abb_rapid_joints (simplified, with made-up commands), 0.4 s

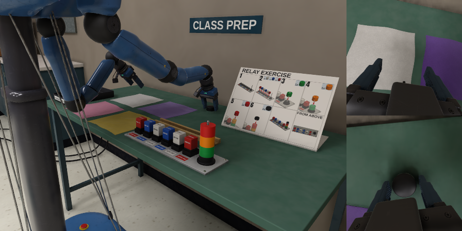R joints -7 54 36 0 -70 1, 782 -125 19, 34 4 -94, 12 -99 0, 63. L joints 8 6 130 6 -94 -6, 546 260 128, 67 0 -74, -1 -100 0, 94. Torso joints 627. Base. Camera -362 -992 436, 66 68 -31, 72 -70 1
T_ROB_R: MoveAbsJ [-7.4,53.9,35.9,-0.3,-69.9,0.8], v10, fine, tool0;
T_ROB_R: g_MoveTo 62.9;
T_ROB_L: MoveAbsJ [8.2,5.5,130.1,5.7,-93.9,-6.3], v10, fine, tool0;
T_ROB_L: g_MoveTo 94.0;
Set_torso [626.7];
Set_base [0.0,0.0,0.0];

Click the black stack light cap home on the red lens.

T_ROB_R: MoveAbsJ [-7.4,54.1,35.4,-0.3,-69.6,0.8], v10, fine, tool0;
T_ROB_R: g_MoveTo 56.9;
Set_base [0.0,-0.1,0.0];
